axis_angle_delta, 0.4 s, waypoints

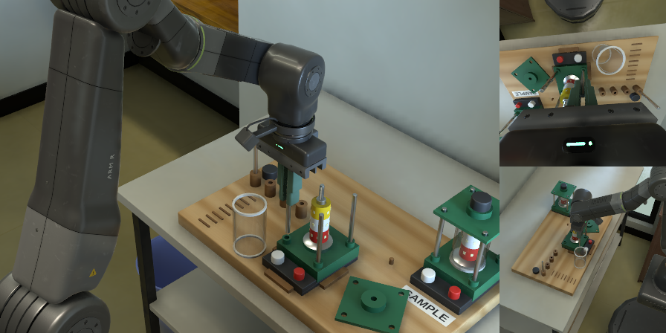R 511 30 167, 0 0 -100, -1 100 0, 7. Base. Camera -182 -663 946, 53 60 -59, 75 -66 0

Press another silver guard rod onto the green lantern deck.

position: 0.0 0.2 -0.4; gripper: 0.0
base: 0.0 0.0 0.0
